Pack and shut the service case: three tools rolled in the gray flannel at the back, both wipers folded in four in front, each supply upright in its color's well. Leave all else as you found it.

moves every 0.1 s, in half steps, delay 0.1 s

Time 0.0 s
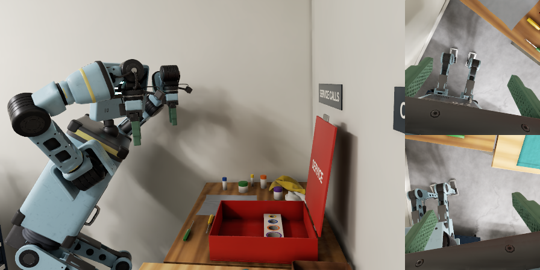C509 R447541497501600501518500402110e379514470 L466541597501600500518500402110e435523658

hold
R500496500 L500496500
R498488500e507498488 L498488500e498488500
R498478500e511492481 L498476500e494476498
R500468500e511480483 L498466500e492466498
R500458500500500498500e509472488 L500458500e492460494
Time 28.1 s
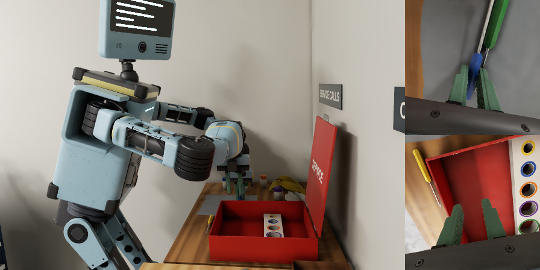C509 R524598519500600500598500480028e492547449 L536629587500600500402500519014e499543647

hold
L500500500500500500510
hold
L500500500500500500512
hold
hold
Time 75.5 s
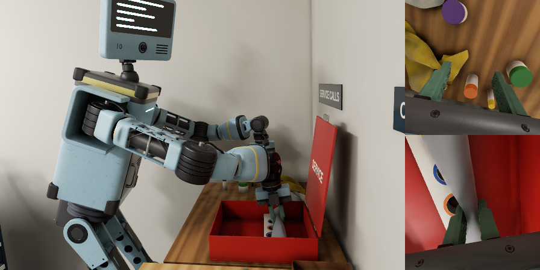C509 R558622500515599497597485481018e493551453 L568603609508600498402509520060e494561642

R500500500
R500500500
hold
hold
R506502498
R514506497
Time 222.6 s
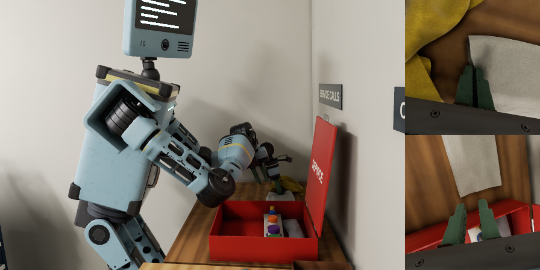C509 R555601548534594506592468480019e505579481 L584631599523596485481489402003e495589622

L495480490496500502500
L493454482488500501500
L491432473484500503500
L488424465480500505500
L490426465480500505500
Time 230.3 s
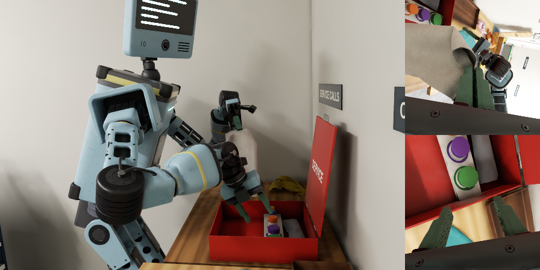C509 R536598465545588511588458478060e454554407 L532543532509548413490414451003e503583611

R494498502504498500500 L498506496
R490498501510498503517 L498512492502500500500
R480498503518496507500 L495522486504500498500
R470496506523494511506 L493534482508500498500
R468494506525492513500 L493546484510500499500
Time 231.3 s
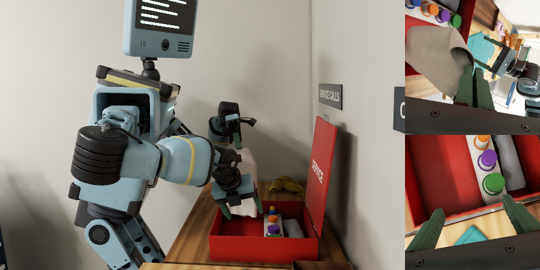C509 R526596467530586541595479476084e449529400 L531562528509560420489421440003e498588613

L500516502
L500506500
hold
hold
hold
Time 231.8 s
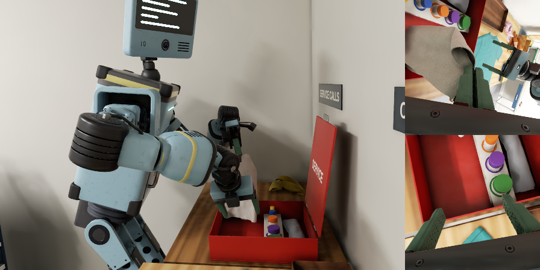C509 R524596467526585546596483477084e449525400 L530566528510562423488423437003e496589614

hold
hold
hold
hold
hold
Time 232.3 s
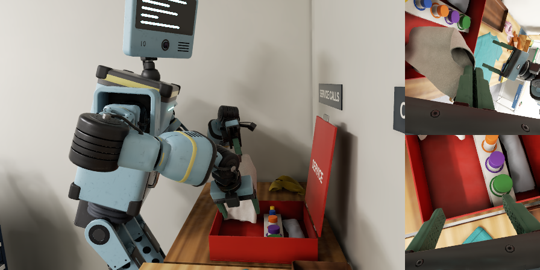C509 R524596467526585546596483477084e449525400 L530566528510562423488423437003e496589614

hold
hold
hold
hold
hold
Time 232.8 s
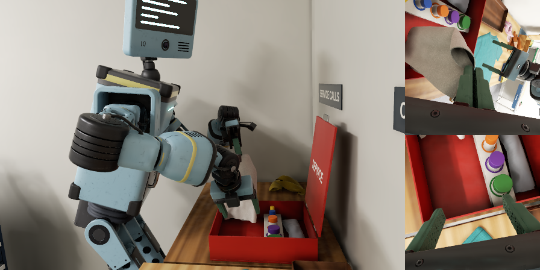C509 R524596467526585546596483477084e449525400 L530566528510562423488423437003e496589614

hold
hold
hold
hold
hold
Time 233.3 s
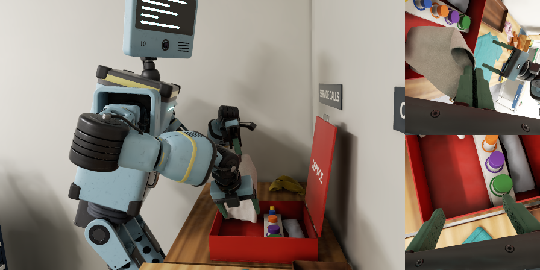C509 R524596467526585546596483477084e449525400 L530566528510562423488423437003e496589614

L500500502
L500502506
L501502510
L505504518502502498500
L507506526504502498500
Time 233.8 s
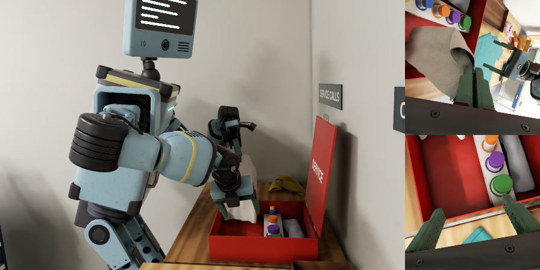C509 R524596467526585546596483477084e449525400 L531566529510562423488423437003e496589615

L507510526504500498500
L505512522504500500500
L503514510504500500500
L502516500504500498500
L499522490506500498500
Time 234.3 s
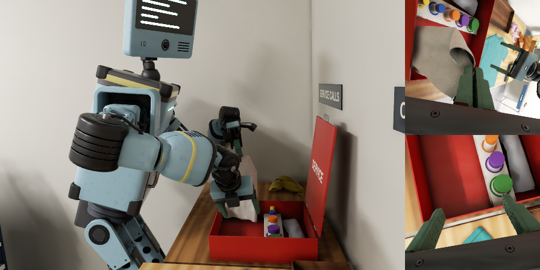C509 R524596467526585546596483477084e449525400 L532569535510565425487426434003e495589620

L495526482506500500500
L494532472508500500500
L492538462510500499500
L491544451510500499500
L489548447512502499500
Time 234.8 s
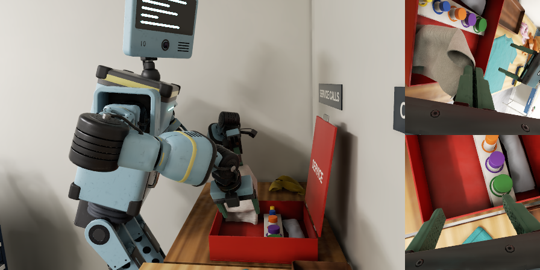C509 R524596467526585546596483477084e449525400 L531577529510570429486431429003e495590616

L487548447512502499500
L489546447514502499500
L489548447514500497500
L489548447516500497500
L489546449516500499500
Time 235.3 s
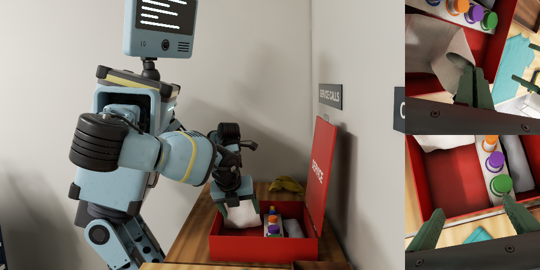C509 R524596467526585546596483477084e449525400 L528590514510578438485440422003e495591606

L491542453514502499500
L492532465510502499500
L495520478506500498500
L499508490
L498502496502500500500
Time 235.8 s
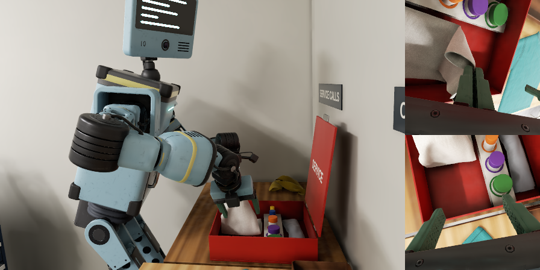C509 R524596467526585546596483477084e449525400 L526600504511584448483450415003e495589597

hold
L500500500
hold
hold
L502502508504500500500
L503504514508500498500
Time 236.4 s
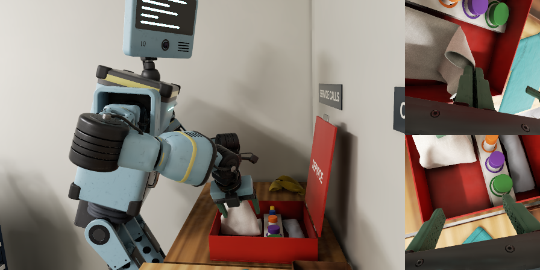C509 R524596467526585546596483477084e449525400 L526600503511585448483450415003e495589596

L507506526516500497500
L510510537524502497500
L512518543528502498500
L512524543528500498500
L510530541528500498500
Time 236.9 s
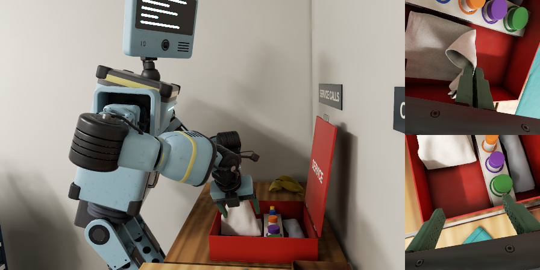C509 R524596467526585546596483477084e449525400 L528603511512592463482465408003e498587597

L510530537526502497500
L506524528520502497500
L503516518514500499500
L502506508
hold
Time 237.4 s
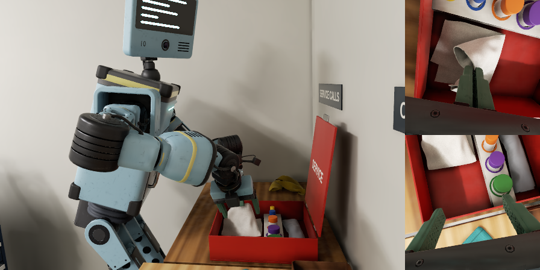C509 R524596467526585546596483477084e449525400 L530609519514597483481485403003e501585598

L500500500
hold
L500498500
L498490494496500500500
L497476486488500499500
L493456474480500503500
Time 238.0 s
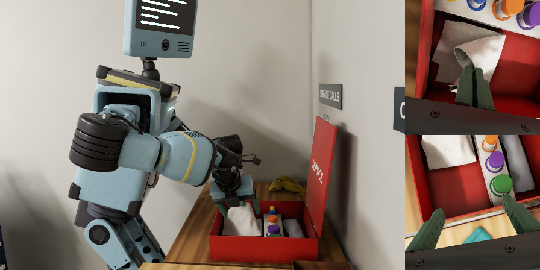C509 R524596467526585546596483477084e449525400 L529608519514597481481484403003e501585598

L492436465472498504500
L490424463468498504500
L492418469468500504500
L493414476470500504500e507492490
L495410480472500504500e510486493
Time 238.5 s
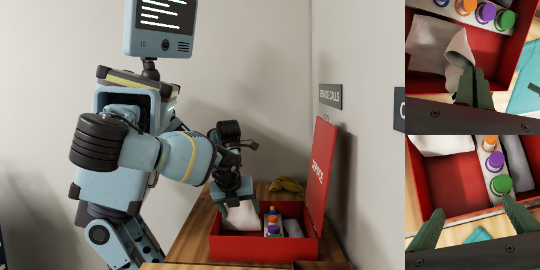C509 R524596467526585546596483477084e449525400 L527589511511589456482458411003e500585595

L497412484474498505500e522478501
L497418486476498505500e524478503
L496440492482500503500e514488499
L496460494488500501500e506494494
L498482496494500500500
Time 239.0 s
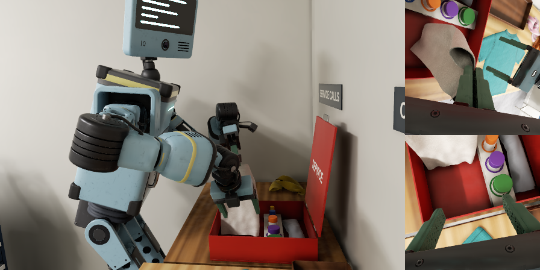C509 R524596467526585546596483477084e449525400 L526569507509578438485440421003e505580594

L500494498
hold
hold
hold
hold
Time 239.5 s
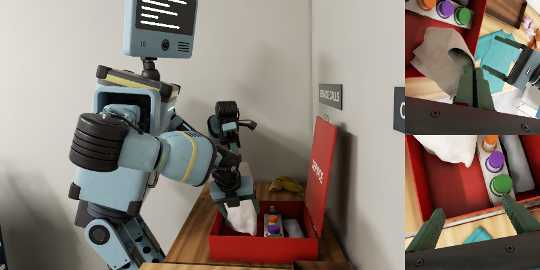C509 R524596467526585546596483477084e449525400 L526567507509577437485439423003e505580594

hold
hold
hold
hold
hold
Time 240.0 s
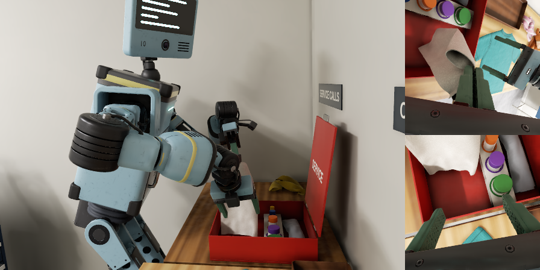C509 R524596467526585546596483477084e449525400 L526568507509577437485439422003e505580594

hold
hold
hold
hold
hold
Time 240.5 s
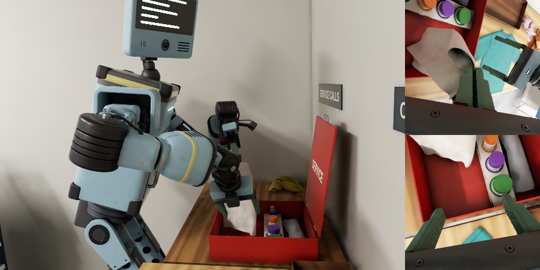C509 R524596467526585546596483477084e449525400 L526568507509577437485439422003e505580594

hold
hold
hold
hold
hold
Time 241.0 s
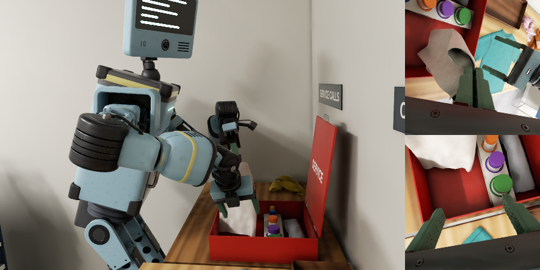C509 R524596467526585546596483477084e449525400 L526568507509577437485439422003e505580594

hold
hold
hold
hold
hold
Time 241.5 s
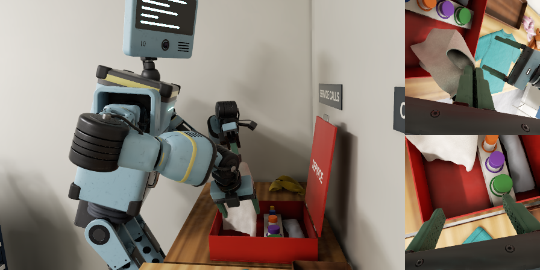C509 R524596467526585546596483477084e449525400 L526568507509577437485439422003e505580594

hold
hold
hold
hold
hold
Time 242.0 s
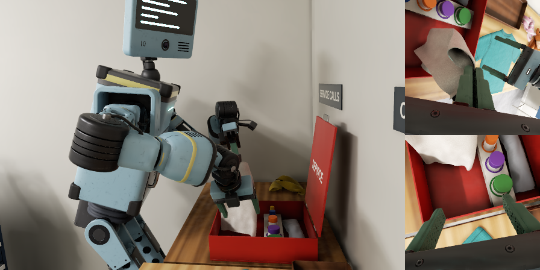C509 R524596467526585546596483477084e449525400 L526568507509577437485439422003e505580594

hold
hold
hold
hold
hold
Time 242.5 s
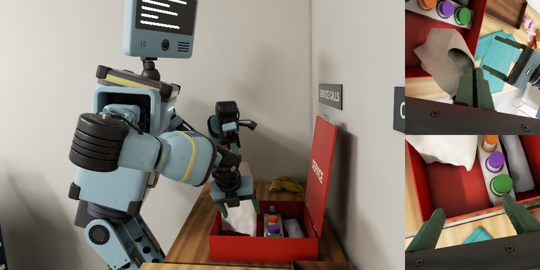C509 R524596467526585546596483477084e449525400 L526568507509577437485439422003e505580594

hold
hold
L500508498
L500518496
L500530500502500500500
